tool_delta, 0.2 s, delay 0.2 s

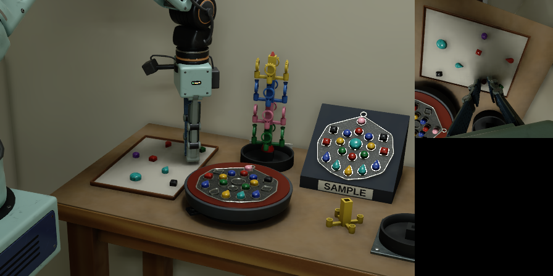R -22 546 1273, 0 100 -1, -18 1 98, 21. Base. Camera 575, 1 38 93, 100 -2 0

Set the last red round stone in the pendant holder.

R499500502500501500488 B500500500
